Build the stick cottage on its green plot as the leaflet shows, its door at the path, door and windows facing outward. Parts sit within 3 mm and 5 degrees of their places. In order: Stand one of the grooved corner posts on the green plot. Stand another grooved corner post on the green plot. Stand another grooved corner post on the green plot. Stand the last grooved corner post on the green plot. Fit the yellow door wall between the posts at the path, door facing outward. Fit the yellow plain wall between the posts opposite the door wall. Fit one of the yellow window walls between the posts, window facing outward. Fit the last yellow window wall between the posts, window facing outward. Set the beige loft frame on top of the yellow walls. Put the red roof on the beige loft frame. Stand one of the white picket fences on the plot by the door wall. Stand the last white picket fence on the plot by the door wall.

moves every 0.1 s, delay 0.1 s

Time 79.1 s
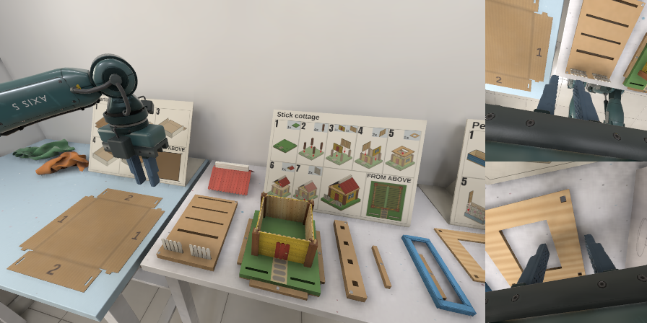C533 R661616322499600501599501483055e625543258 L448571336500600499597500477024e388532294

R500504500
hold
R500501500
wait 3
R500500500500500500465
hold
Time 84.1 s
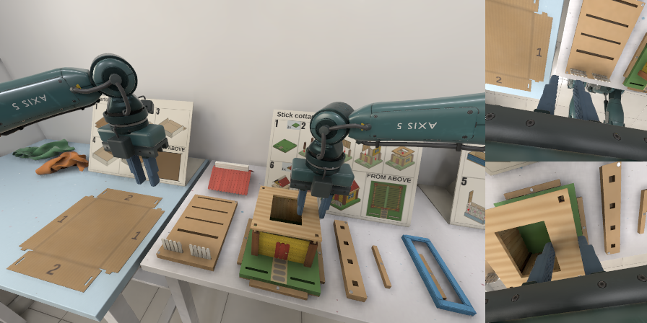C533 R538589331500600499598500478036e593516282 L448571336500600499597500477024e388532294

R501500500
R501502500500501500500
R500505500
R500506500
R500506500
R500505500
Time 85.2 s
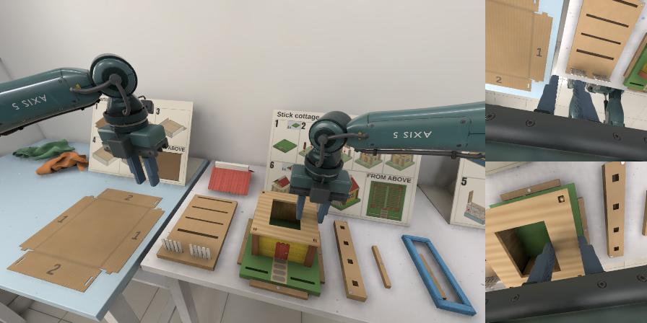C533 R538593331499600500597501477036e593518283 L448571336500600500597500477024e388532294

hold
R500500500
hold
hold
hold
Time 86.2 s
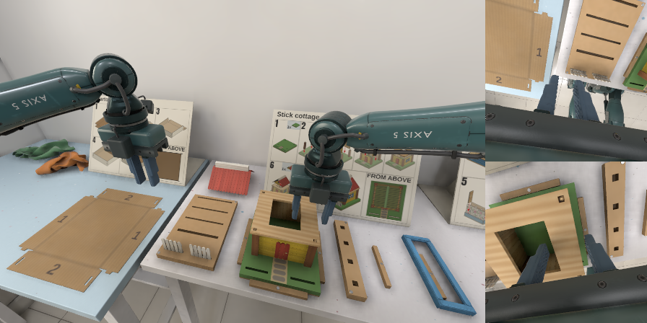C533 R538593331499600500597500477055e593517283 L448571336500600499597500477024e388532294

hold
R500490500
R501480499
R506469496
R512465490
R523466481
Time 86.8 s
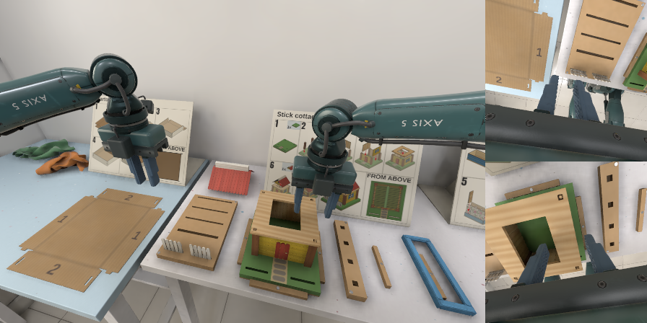C533 R539585330499600500597501477055e594514281 L448571336500600499597500477024e388532294

R533470473
R539473468
R539475467
R538476468e530495459
R536477471
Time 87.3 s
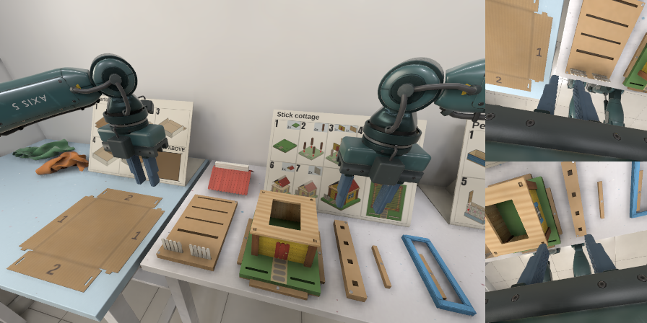C533 R555569316499600500597501478055e610509264 L448571336500600499597500477024e388532294

R529482477
R520488484
R510494492
hold
R501500500
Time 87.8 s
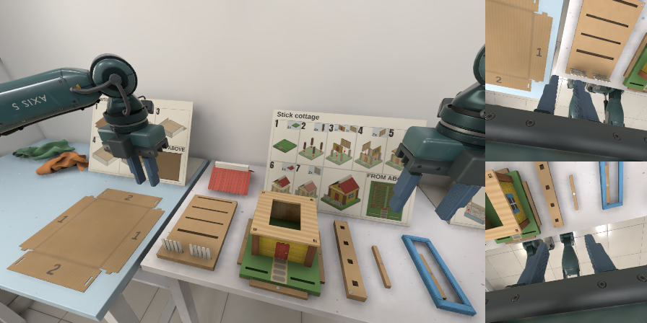C533 R569561306499600500597501478055e619509249 L448571336500600499597500477024e388532294

hold
R500500500 B500500499
B500500489
B500500472
B501500455
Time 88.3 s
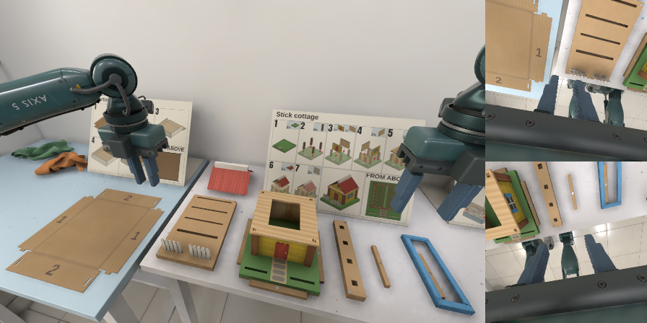C533 R569561306500600500597500478055e619509249 L448571336500600499597500477024e388532294

B501501447
B500501450
B500500462
B500500480
hold
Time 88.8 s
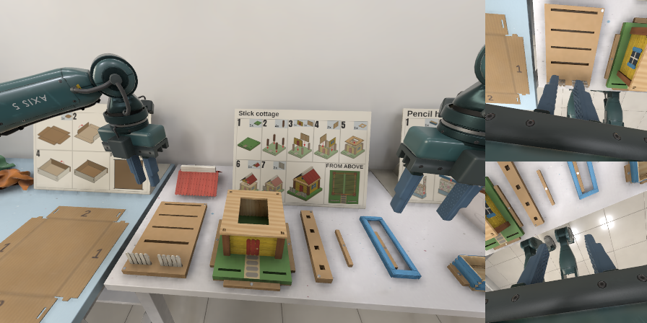C533 R569561306500600500597500478055e619509249 L448571336500600499597500477024e388532294

hold
hold
hold
L502501508500493500508
L503503517500484500500
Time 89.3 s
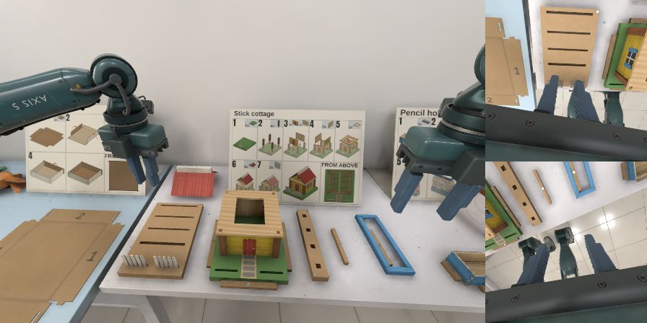C533 R569561306500600500597500478055e619509249 L448571336500600499597500477024e388532294

L505505527500475500500
L506506535500468500500
L508506540500463500500
L508506542500462500500
L508506542501461500500
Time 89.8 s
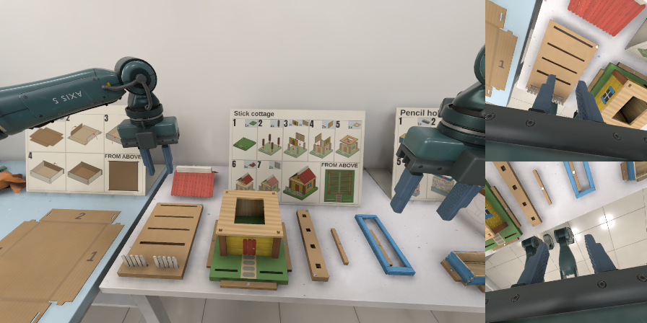C533 R569561306500600500597500478055e619509249 L451573351500600499597500525032e396531302

L508507542501461500500e529496519
L508507542501462500500e532496519
L508506543500461500500
L508507543500461500500
L507509541501462501500
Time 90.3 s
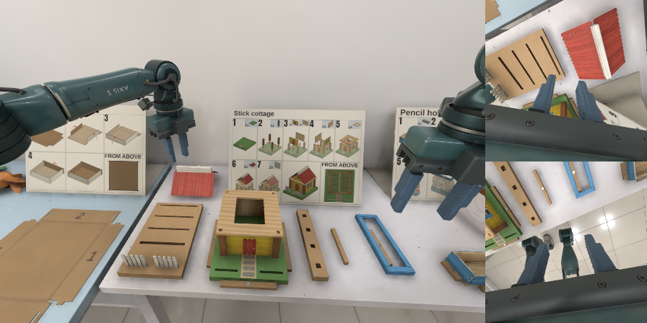C533 R569561306500600500597500478055e619509249 L455577374500600499557501582032e412530313

L507517537501466501500
L506526530501472500500
L503530519500483500500
L500526508500493500500
L500515502
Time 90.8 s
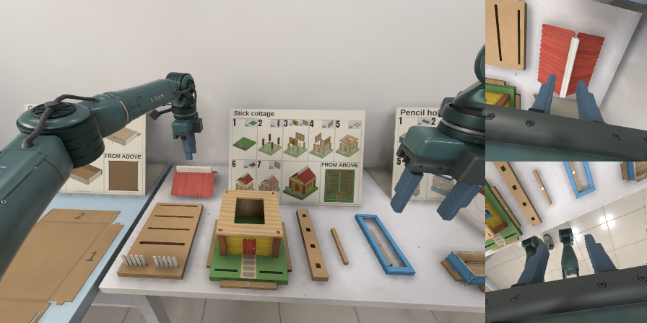C533 R569561306500600500597500478055e619509249 L458587390499600499506501600032e433535320

hold
hold
hold
L501510500
L501521500
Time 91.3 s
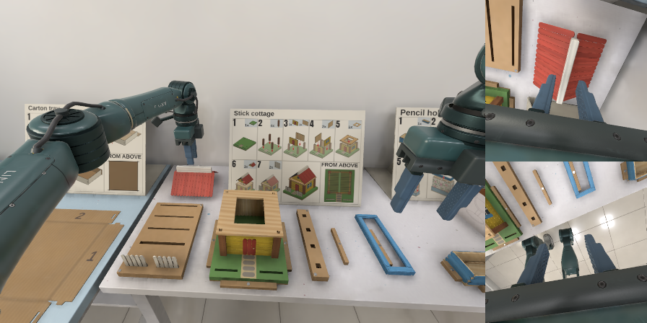C533 R569561306500600500597500478055e619509249 L459591391500600499504501600032e433537320

L501527500
L501524500
L501514500
hold
hold
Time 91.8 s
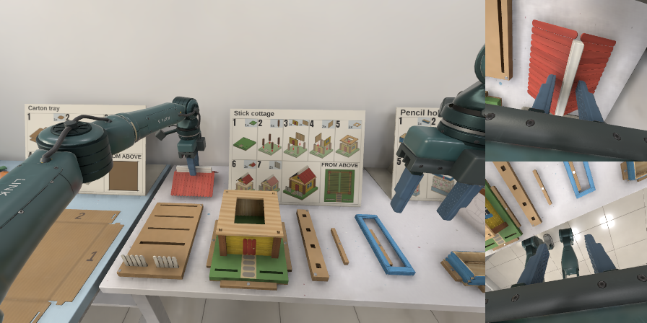C533 R569561306500600500597500478055e619509249 L459602391499600499504501600032e433542321

L500500500500500500475
hold
hold
hold
hold
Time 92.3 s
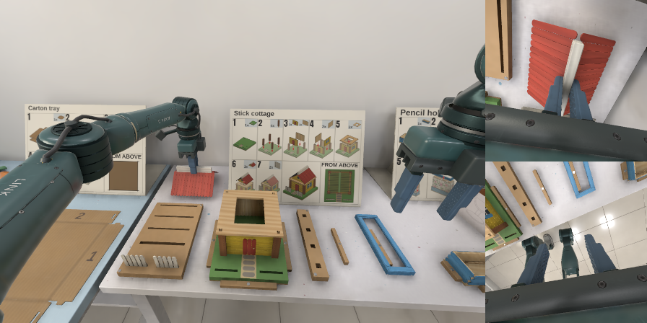C533 R569561306500600500597500478055e619509249 L459602391499600499504501600011e433543321

hold
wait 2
L500488500
L500475500
L500463500
L500458500
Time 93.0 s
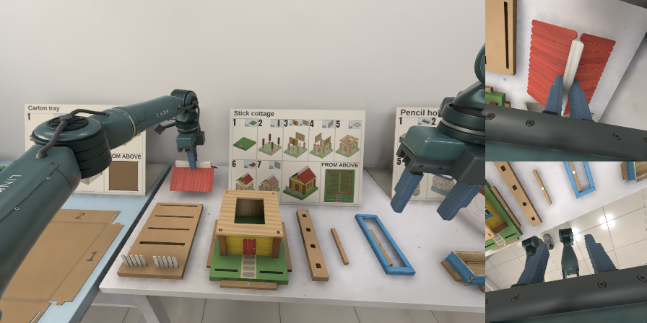C533 R569561306500600500597500478055e619509249 L459595391499600499504501600011e433540321

L501455499
L501455495500502500500
L502460484500506500500
L503466473500509500500
L505479461500512500500
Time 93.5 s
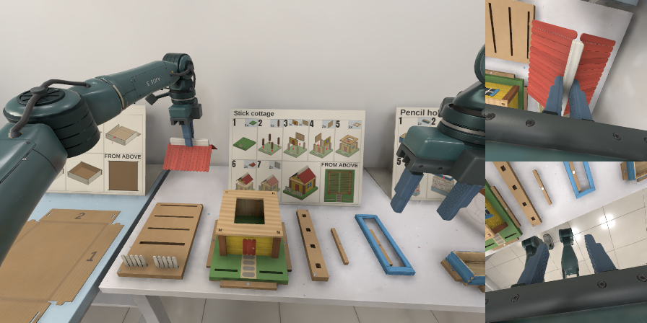C533 R569561306500600500597500478055e619509249 L460572387499600500510500599011e432529319

L506492454500515500500
L509499449499519500500e461496484
L513500445499523500500e468496485
L521501444499528500500
L531501448499533499500
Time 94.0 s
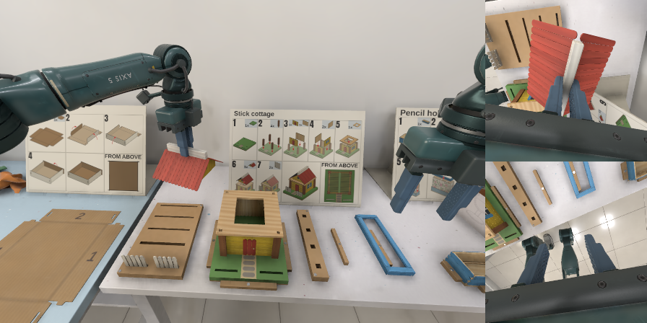C533 R569561306500600500597500478055e619509249 L465569361499600501543500590011e412525311

L540502457499537500500
L547502467499540500500
L549501475499540500500
L552500479499541499500
L549501482500539499500
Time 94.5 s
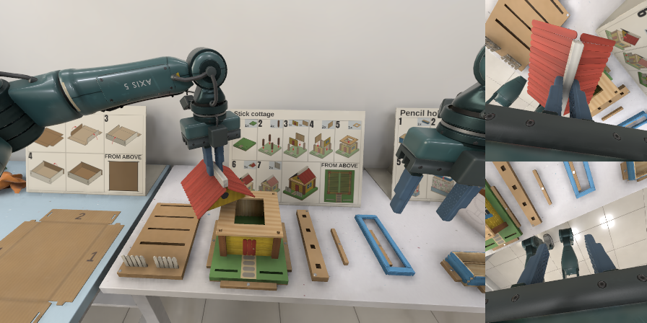C533 R569561306500600500597500478055e619509249 L487569342499600500591501542011e416525313

L544502484500535500500
L532505489500525500500
L519511494500515500500
L508512497500506499500
L502507499
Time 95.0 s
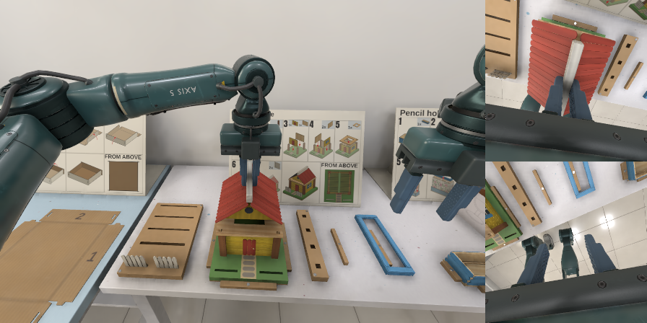C533 R569561306500600500597500478055e619509249 L504573336499600500600501496011e432526318

L500501500500500500500
hold
hold
L500501500
L500503500e500498499
L500505500
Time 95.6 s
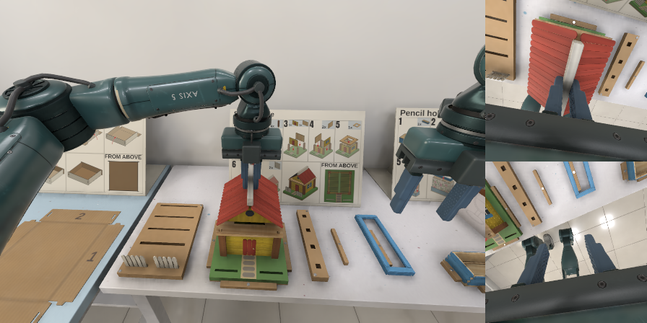C533 R569561306500600500597500478055e619509249 L504574336499600500600501495011e432527318

L500505500
L500505500
L500506500
L500506500
L500505500
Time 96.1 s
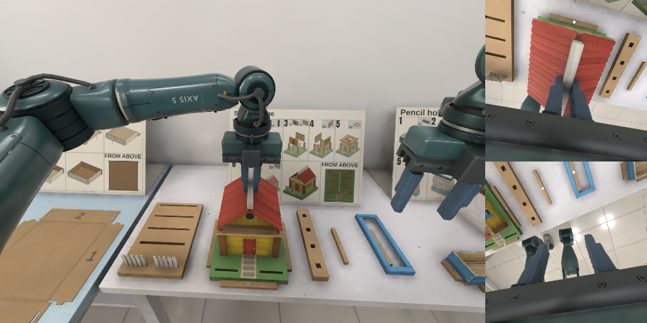C533 R569561306500600500597500478055e619509249 L505576336499600500600501495011e432527318

hold
hold
hold
L500500500500500500521
hold
hold
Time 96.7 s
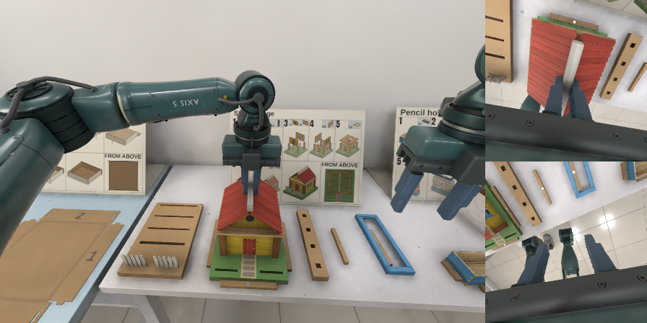C533 R569561306500600500597500478055e619509249 L505578336499600500600501496014e432527318

hold
hold
hold
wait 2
L500488500
L499477500500502500528
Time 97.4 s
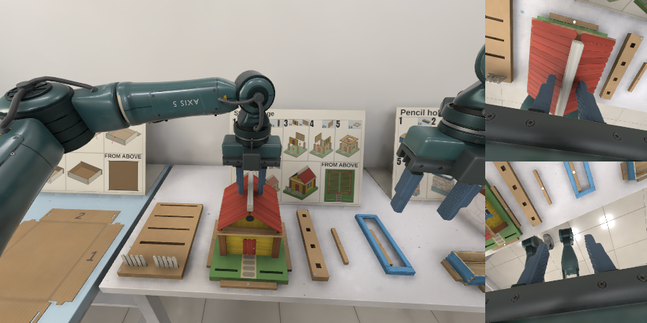C533 R569561306500600500597500478055e619509249 L504577336499600500600501496032e432527318

L494474497499511500500
L489479494498522500500
L484493492498531501500
L481506490498536501500
L479513489498538501500
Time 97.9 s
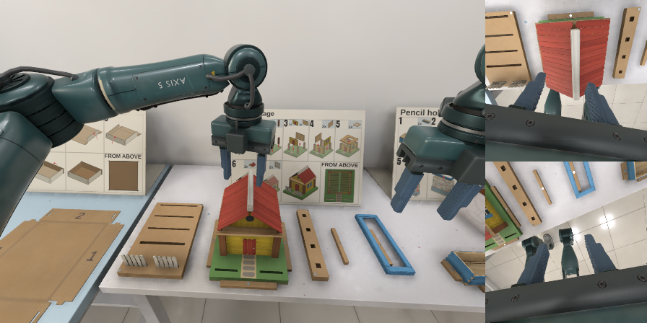C533 R569561306500600500597500478055e619509249 L499568334498600498592501461060e429525317

L478513489498539502500
L479512490498539502500
L479513490498540502500e483508496
L478514490499540503500e483505495
L478514490499540503500e483507495
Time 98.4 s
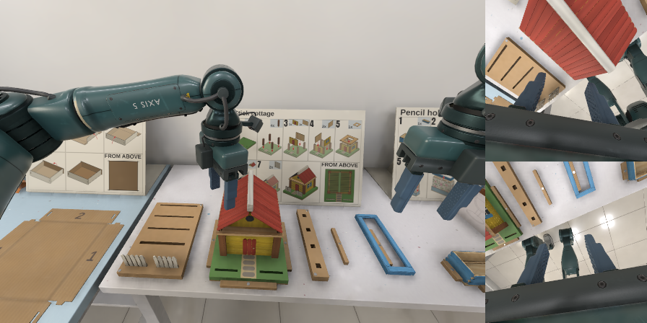C533 R569561306500600500597500478055e619509249 L488575328493600497544500410060e419530316

L479513491499540503500
L479513491500540503500
L479513491501539503500
L479512492501539503500
L480512492501539503500
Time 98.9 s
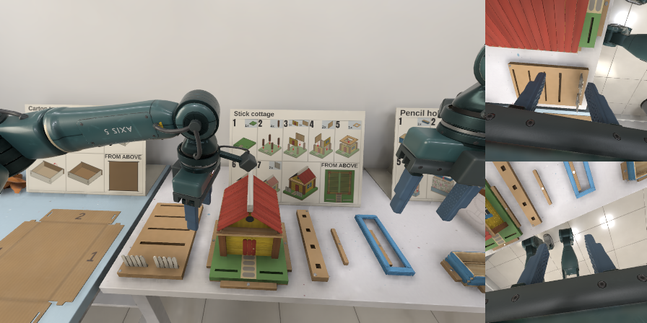C533 R569561306500600500597500478055e619509249 L477583323488599504473501404060e409535312

L480513491501539503500
L480513491501539503500
L480513491501540503500
L481513492502540502500e473505479
L481513492503540502500
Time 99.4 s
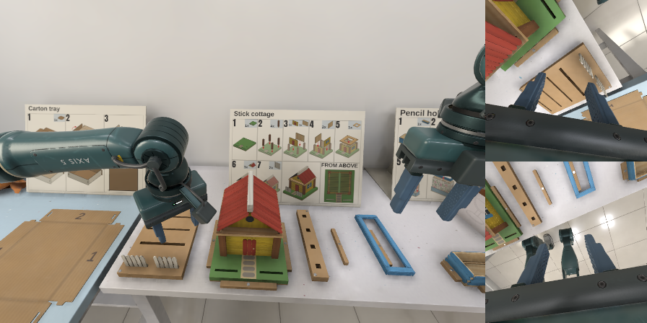C533 R569561306500600500597500478055e619509249 L466589318490598515416500446060e398540305

L482514491503539501500
L483517491502536501500
L488520494501526501500
L493521497501514501500
L498514499
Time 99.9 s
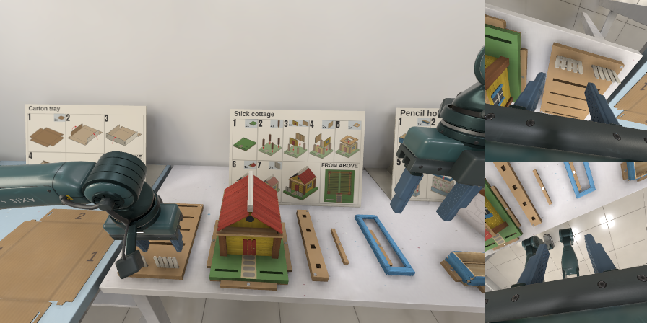C533 R569561306500600500597500478055e619509249 L458598315500598521400499502060e384544292

L499504499500501500500
hold
hold
L500509501
L500518501
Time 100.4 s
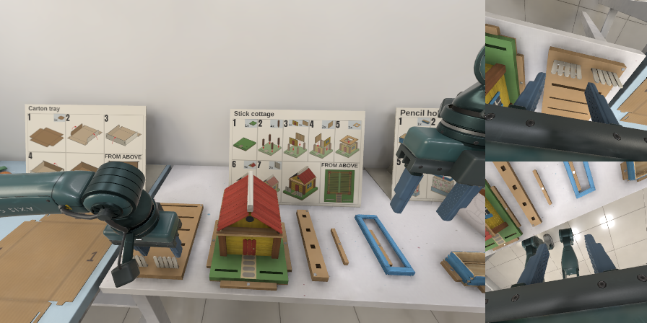C533 R569561306500600500597500478055e619509249 L457601314500598522400499505060e383546290

L500521500
L500519499
L500512499
hold
hold
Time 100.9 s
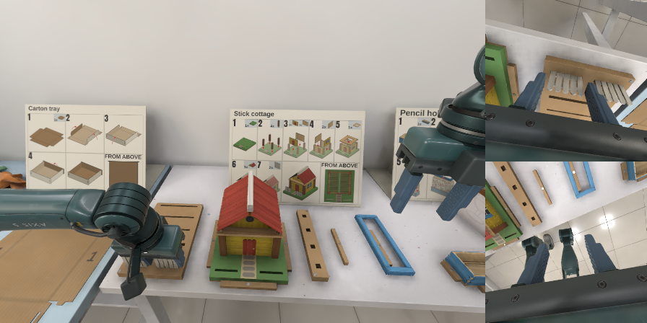C533 R569561306500600500597500478055e619509249 L457610314500598522400499505060e383549290

L500499500500500500480
hold
hold
hold
hold
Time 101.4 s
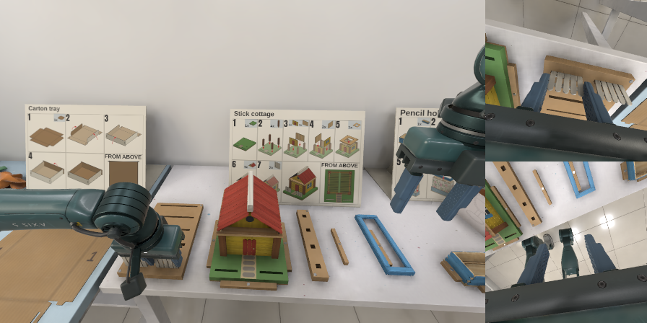C533 R569561306500600500597500478055e619509249 L457610314500598522400499505049e383549290

hold
L500489500
L502479500
L511477498
L524481496e521490526
Re499498500 L542489494e539491541
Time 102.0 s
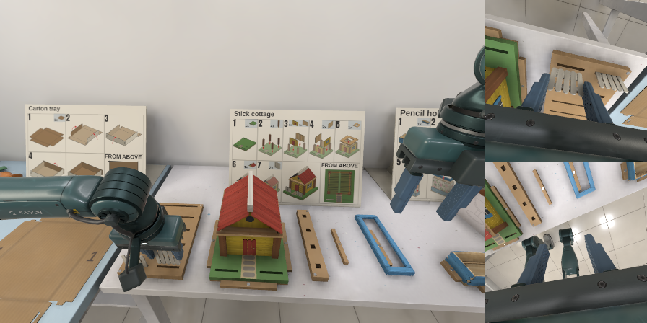C533 R569561306500600500597500478055e619509250 L461602314500598522400499505049e384547292

L555496493
L561501493
L561501494
L561502496
L562502499
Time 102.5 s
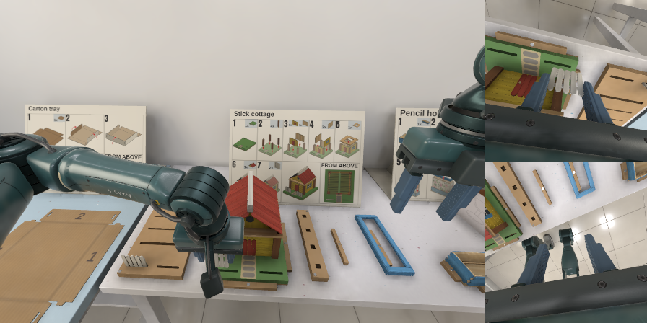C533 R569561306500600500597500478055e619509249 L490600311499598522400498504049e413545315

L558502501
L551503502
L535508502
L519512501
L507509501
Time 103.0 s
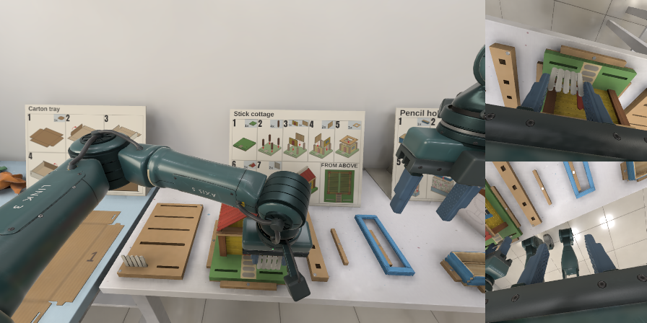C533 R569561306500600500597500478055e619509249 L515603311500598522400499504049e442547322

hold
hold
hold
L500501500
L500503500
L500505499
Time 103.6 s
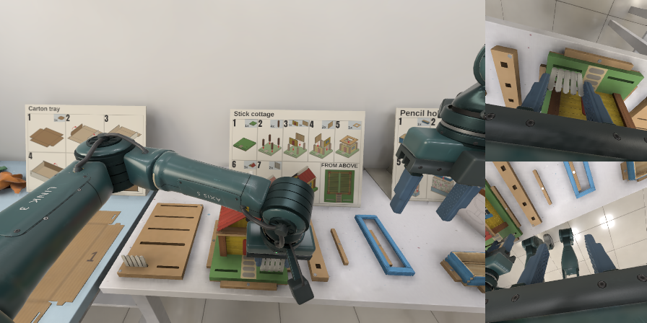C533 R569561306500600500597500478055e619509249 L516605311500598522400499505049e444548322

L500506500
L500506500
L499506500
L499506500
L500506500
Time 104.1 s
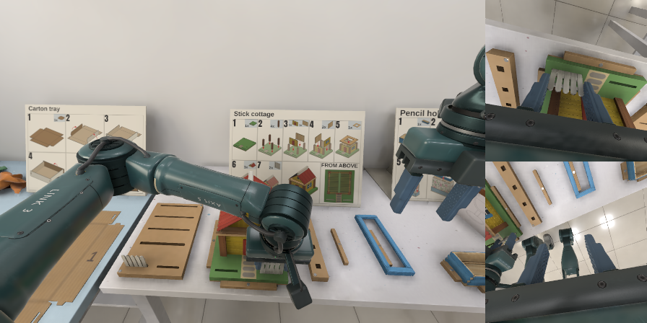C533 R569561306500600500597500478055e619509249 L516608311500598522400499505049e444550322

L500506500
L500504500
hold
hold
L500501500499500500511
hold
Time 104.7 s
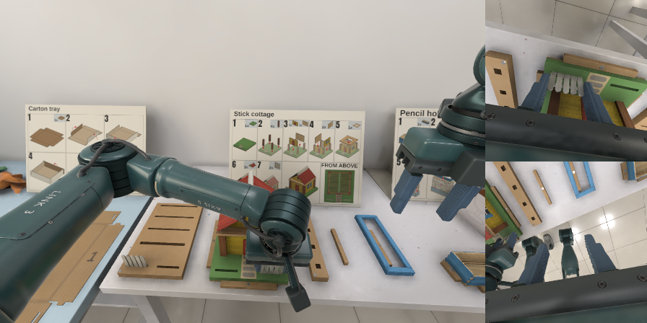C533 R569561306500600500597500478055e619509249 L516610311500598522400499505049e444551322

hold
hold
hold
hold
hold
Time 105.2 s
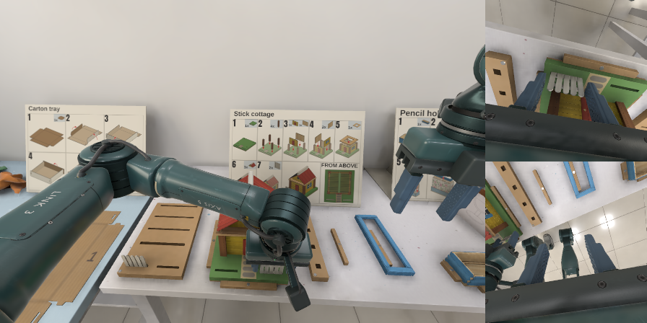C533 R569561306500600500597500478055e619509249 L516610311500598521400499505060e444551322

hold
hold
L500488500
L498476500
L490468501
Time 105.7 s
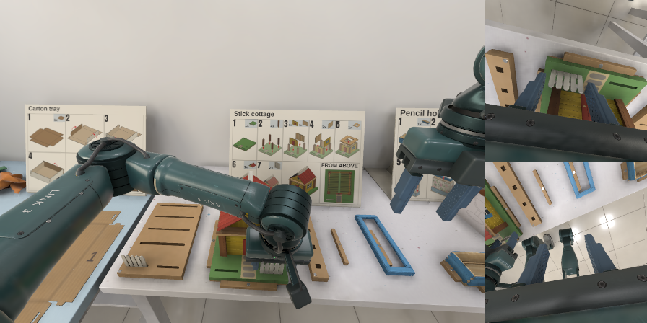C533 R569561306500600500597500478055e619509249 L516607311500598521400499505060e444550322

L478469502
L460481503
L445496503
L439504503500500500500e434500483
Re500502501 L438505503
